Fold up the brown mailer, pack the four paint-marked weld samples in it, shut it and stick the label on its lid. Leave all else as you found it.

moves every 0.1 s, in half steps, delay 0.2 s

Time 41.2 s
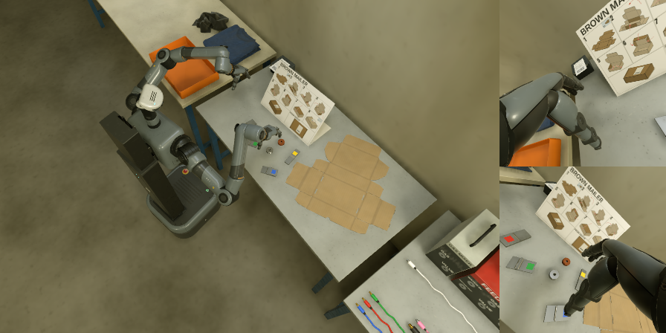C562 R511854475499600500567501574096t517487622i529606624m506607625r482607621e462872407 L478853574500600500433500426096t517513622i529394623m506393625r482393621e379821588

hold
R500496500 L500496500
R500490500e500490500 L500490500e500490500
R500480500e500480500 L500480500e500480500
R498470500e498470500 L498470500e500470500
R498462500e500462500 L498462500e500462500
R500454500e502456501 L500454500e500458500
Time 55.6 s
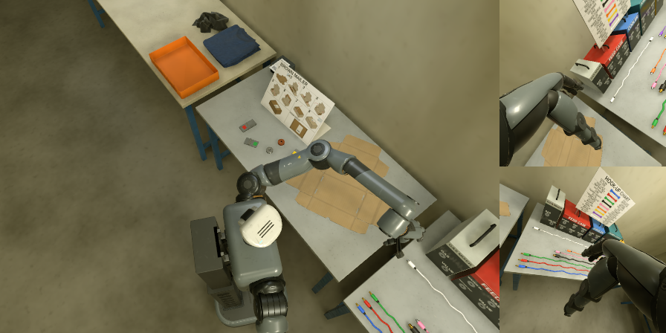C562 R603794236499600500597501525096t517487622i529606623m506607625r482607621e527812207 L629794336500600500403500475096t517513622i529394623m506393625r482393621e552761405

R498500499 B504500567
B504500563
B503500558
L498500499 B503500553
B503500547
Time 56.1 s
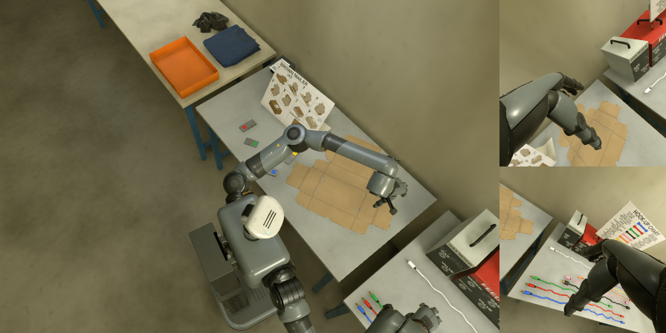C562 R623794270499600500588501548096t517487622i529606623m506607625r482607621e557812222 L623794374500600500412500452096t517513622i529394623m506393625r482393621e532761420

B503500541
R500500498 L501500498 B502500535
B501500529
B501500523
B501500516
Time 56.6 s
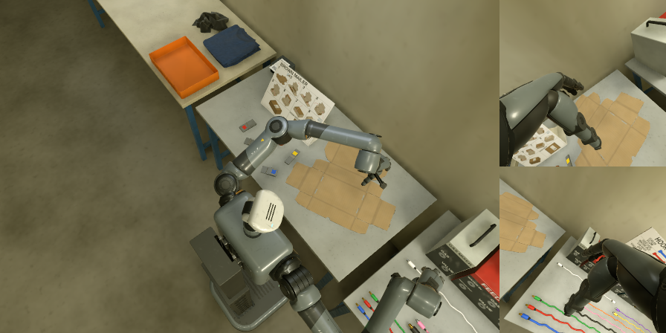C562 R631794293499600500579501562096t517487622i529606623m506607625r482607621e572812235 L615794396500600500421500438096t517513622i529394623m506393625r482393621e518761427

R499500496 L500498498 B501500509
L501500498
hold
hold
hold
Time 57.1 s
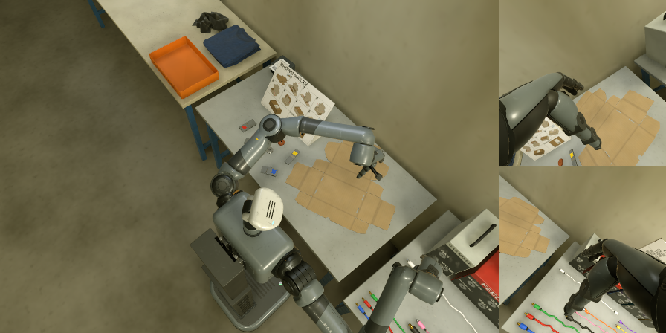C562 R633794300499600500576501565096t517487622i529606623m506607625r482607621e575812238 L612794402500600500424500435096t517513622i529394623m506393625r482393621e515761428

hold
hold
L500500500
L501502494496500499500
L502508483489500496500
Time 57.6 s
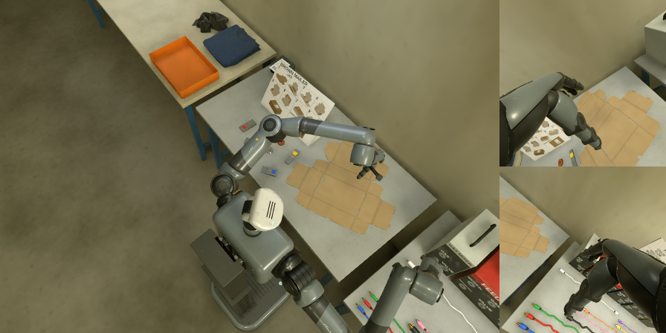C562 R633794299499600500576501565096t517487622i529606623m506607625r482607621e575812238 L612794401500600500424500435096t517513622i529394623m506393625r482393621e515761428

L505514470478500493500e498512509
L506518455465498492500e496512511
L507518441453496490500e496522517
L506516429442492489500e495532522
L503508417429488488500e493536524
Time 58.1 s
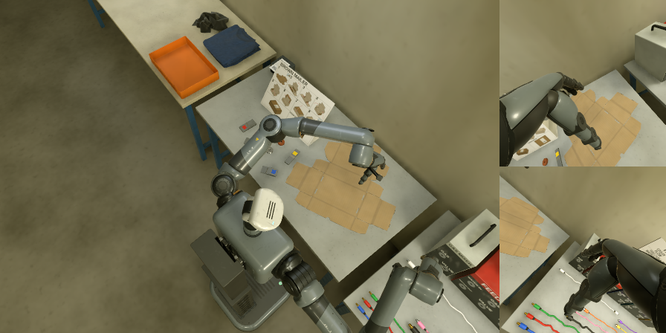C562 R633794299499600500576501565096t517487622i529606623m506607625r482607621e575812238 L614797393505598480424491435096t517513622i529394623m506393625r482393621e515765430

L500494412416484491500e492542527
L496476411403478496500e488548529
L494458419392472503500e484550530
L495440433379466512500e481556531
L497422462370462522500e475560533
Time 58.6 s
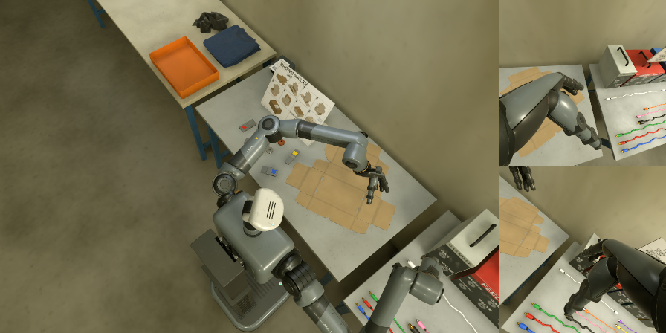C562 R633794299499600500576501565096t517487622i529606623m506607625r482607621e575812238 L615794367520557421432450446096t517513622i529394623m506393625r482393621e512776437

L503414493360458533500e472566531
L510414533354454544500e468568530
L516430570350454553500e467572526
L522456606346456560500e464572523
L525494634341456568500
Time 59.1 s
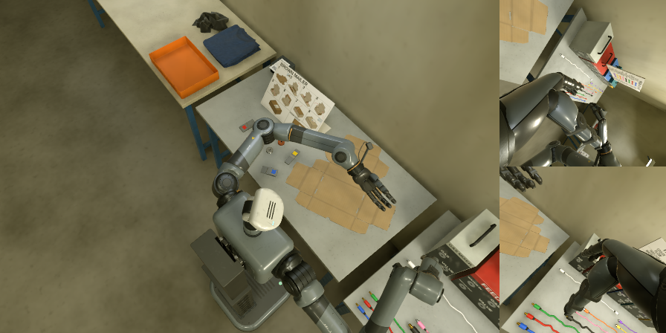C562 R633794299499600500576501565096t517487622i529606623m506607625r482607621e575812238 L617770365555459427463410522096t517513622i529394623m506393625r482393621e505792445

L522536649342456572500
L515580653341456574500
L500620644344454573500
L483656623351452574500
L462680601357450572500
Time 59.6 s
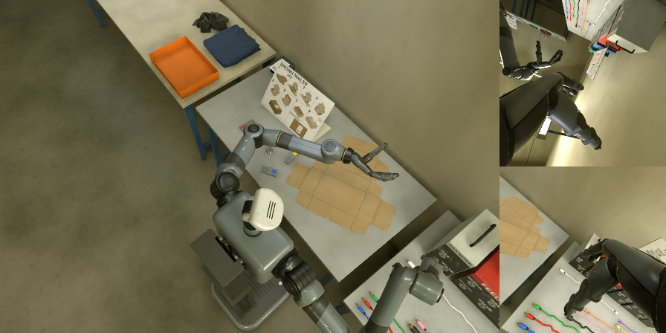C562 R633794299499600500576501565096t517487622i529606623m506607625r482607621e575812238 L624778405594479527471494596096t517513622i529394623m506393625r482393621e492809450

L441688575369446572500
L425684550383444570500
L414674534398442567500
L412650537421442559500
L421618549446444551500e469530491
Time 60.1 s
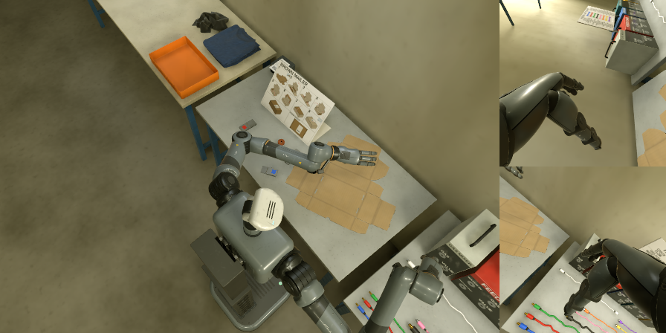C562 R633794299499600500576501565096t517487622i529606623m506607625r482607621e575812238 L608830427554579528417546531096t517513622i529394623m506393625r482393621e478824449

L427596558463448545500e477526491
L431580557475452541500e481524490
L434568550480456536500e484520491
L439556539484462530500e486516493
L445544529488470527500e488514493
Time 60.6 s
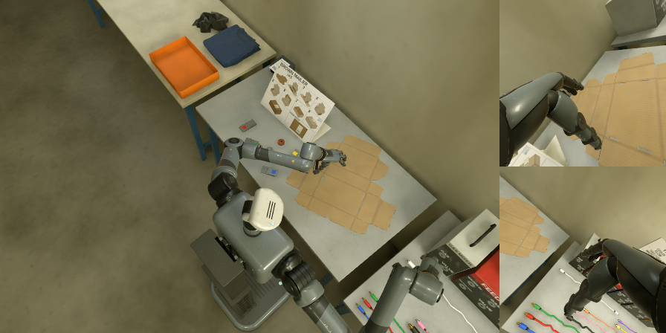C562 R633794299499600500576501565096t517487622i529606623m506607625r482607621e575812238 L586859439508600504404509472096t517513622i529394623m506393625r482393621e471831446

L457532520490478521500e492510494
L469524515493484516500e495506497
L481514508496490509500e498504499
L493504504
hold
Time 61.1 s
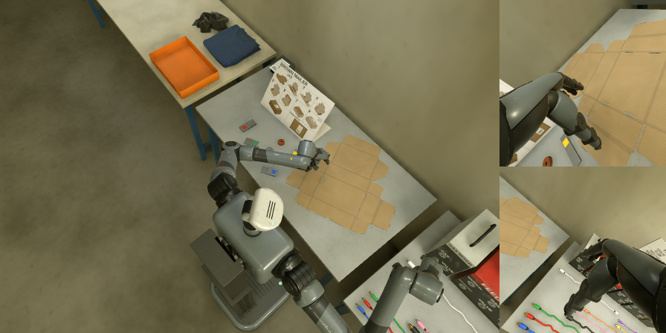C562 R633794299499600500576501565096t517487622i529606623m506607625r482607621e575812238 L574869445489599493414487451096t517513622i529394623m506393625r482393621e468833445

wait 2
Lm500513500r500505501
Lm500539491r502527499
Li500501500m500556469r505559478
Lm500547455r504559453
Lm500523461r502535453
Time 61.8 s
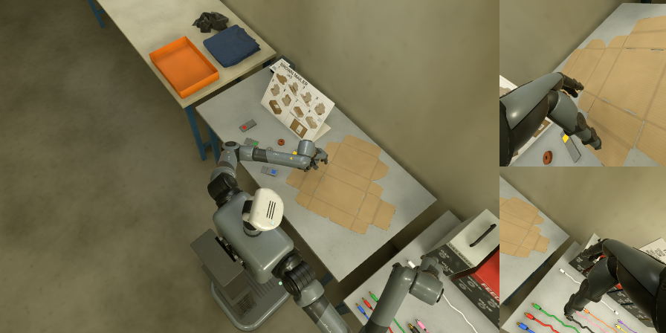C562 R633794299499600500576501565096t517487622i529606623m506607625r482607621e575812238 L573869445488599493414486450089t517513622i529394623m506421620r484412622e468833445

Lr500510471
Lm500501493r500501490
Lr500500494
hold
Rm500487500r500495501 Lr500499497
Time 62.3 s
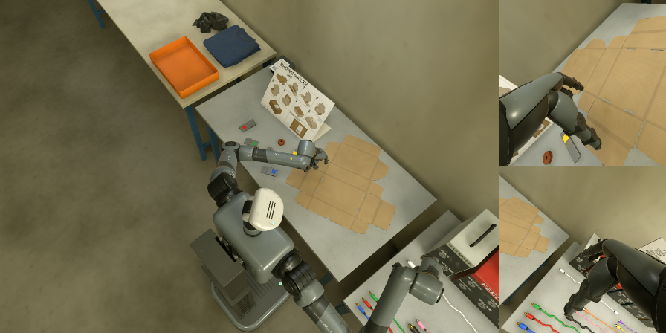C562 R633794299499600500576501565096t517487622i529606623m506607625r482607621e575812238 L573869445488599493414486450071t517513622i529395624m506456575r487461571e468833445

Rm500461491r502473499
Ri500499500m500444469r505441478
Rm500453455r504442453
Rm500477461r502465449
hold
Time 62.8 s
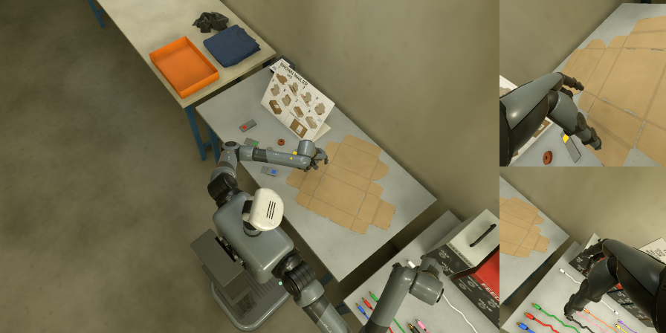C562 R633794299499600500576501565077t517487622i529605624m506557605r486560611e575812238 L573869445488599493414486450071t517513622i529395623m506456575r487460567e468833445

Rm500499493
Rr500500497
R504512516 L499506504t500496501i499509501
R511540555498498500500 L493518516t500490502i499515502
R517566591499496502500 L490528527t500489501i499516497
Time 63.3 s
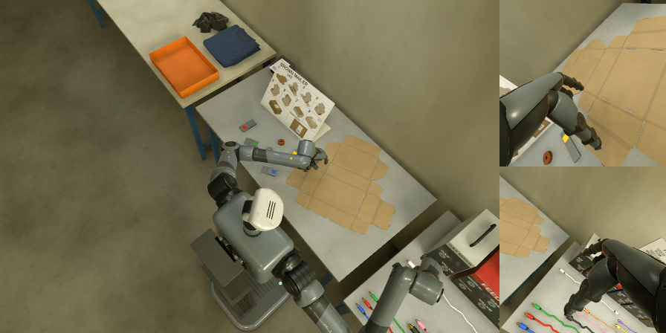C562 R633795300499600500576501565071t517487622i529605624m506544575r487540567e575812238 L573869445488599493414486450070t517513622i529395624m506456575r487460567e468833445

R520574604499496502500 L489532533t500489500i499513491
R521576608498496500500 L489532533t500490495i500508490
R520576604498496500500 L488530529t500488488
R519572598500496500500 L487528526t500490492i500501500
R516564585500496500500e528436522 L491524525t500491501i499509498m500500498r500500498
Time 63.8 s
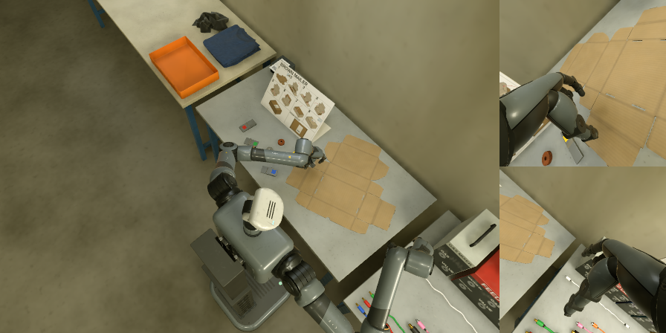C562 R638813324497600497574504567071t517487622i529605624m506544575r487540567e581804241 L570877452488599493414486450042t517495621i527418616m506456575r487460567e464834445

R513554575502496500500e524430525 L493522522t500500499i500502496m500500499r500501500
R514548569502496500500e528446532 L492522520t500498499i500502500r500501500
R514544560e538504540 L492520518t501489495i500507500m500500498r500500498
R514544558502498500500e542552541 L493518516t500501496i500498499m500500501r500499500
R513548563 L495518515t500499500i500502498m500500501r500499500
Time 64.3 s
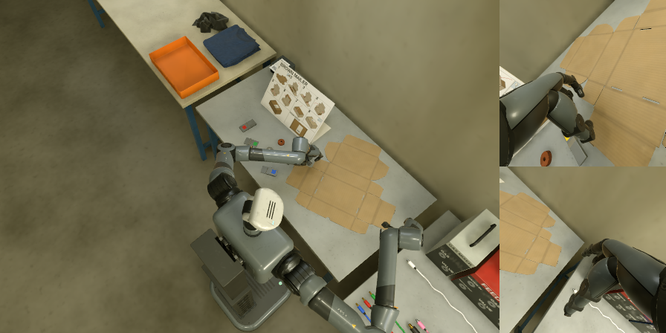C562 R642828344496600495572507569071t517487622i529605624m506544575r487540567e589791249 L568883458488599493414486451031t517487615i527421614m506456574r487460566e462835444

R517556574500498500500 L492522520t499508500i500494499m500500502r500500502
R518566594498496500500 L488526529t500500499i500500499r500500501
R517574607498496500500 L487532532t501493497i500506498m500500497r500500498
R517578609498496500500 L487532532t500501499i500499500m500501500r500501500
R518578605498496500500 L492520520t500503498i501496500m500500501r500500501
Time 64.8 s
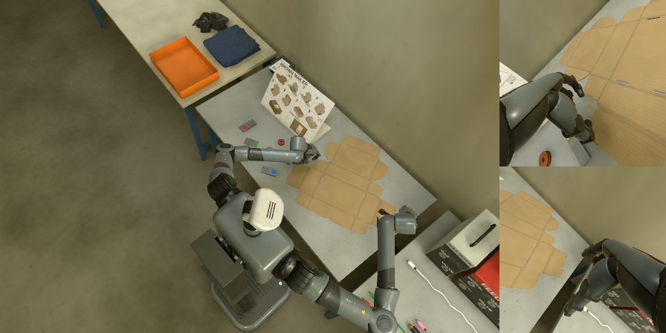C562 R646844365494600494570508571071t517487622i529605624m506544575r487540567e601810269 L566889464488599493414486450030t517486612i527422612m506456575r487460567e460835444

R521576598500496500500
R524578587500496500500 L501500498
R526582576 Lt500501500
R530586559
R535590545502498500500
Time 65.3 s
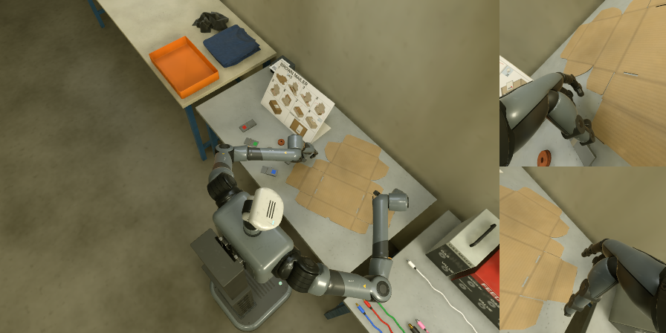C562 R651865391492599492567511573071t517487622i529605624m506544575r487540567e604822296 L565893468488599493414486450032t517487610i527420612m506456575r487460567e460836443

R541594534
R541592525501500498500
R528564514
R511526504
hold
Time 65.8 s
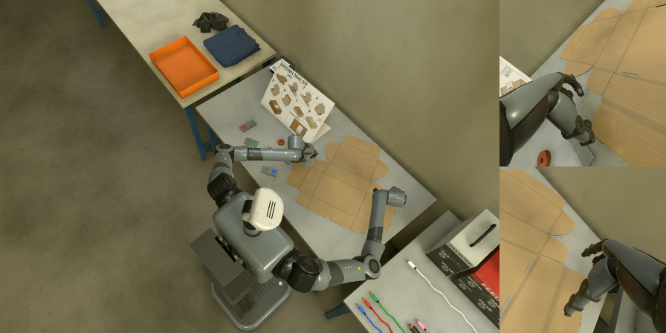C562 R661889402492599492566512574071t517487622i529605624m506544575r487540567e600828313 L565893468488599493414486450033t517487610i527420612m506456575r487460567e460836443

hold
hold
R499524496 L493526497500494500500
R497546495 L487550495500486500500
R494550493 L486554493500486500500
